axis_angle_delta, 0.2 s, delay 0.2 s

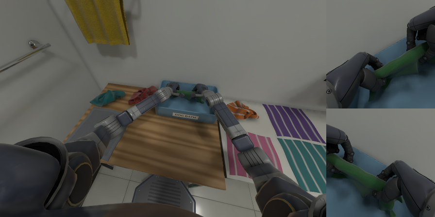R 710 -106 65, 39 26 -88, 91 6 42, 17, tips 16 17 125, 26 53 127, 6 45 124, -10 43 56, -22 42 51. L 703 16 60, 39 -26 -88, -90 9 -42, 12, tips 15 -33 123, 23 -61 125, 6 -59 124, -10 -43 56, -22 -42 51. Base. Head 10 52. Camera 109 13 617, 60 11 -79, 17 -98 0

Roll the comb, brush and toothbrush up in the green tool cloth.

right position: -2.2 0.1 -0.5; rotation: -0.46 0.79 0.41 0.7; gripper: 0.2; thumb: -0.1 1.6 -0.2; index: -0.4 -1.2 -0.4; middle: 0.0 -0.2 -0.2; ring: 0.0 0.0 0.1; little: 0.0 0.0 0.0
left position: -2.2 0.0 -0.5; rotation: -0.20 0.98 0.03 1.0; gripper: 0.0; thumb: 0.1 -0.6 -0.2; index: -0.1 0.3 -0.1; middle: 0.0 0.1 0.0; ring: 0.0 0.0 0.1; little: 0.0 0.0 0.1
base: 0.0 0.0 0.0
head: 0.1 -0.1
